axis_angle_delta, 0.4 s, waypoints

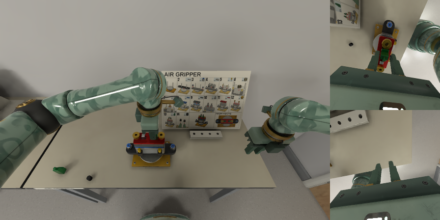R 339 -321 142, 0 0 -100, 1 -100 0, 23. L 386 42 192, 0 0 -100, -100 0 0, 31. Base. Head 0 48. Camera 132 0 593, 67 0 -74, 0 -100 0

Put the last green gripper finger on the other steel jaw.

right position: 0.0 0.0 0.0
left position: -0.2 0.7 3.7; rotation: -0.01 -0.05 1.00 1.5
base: 0.0 0.0 0.0
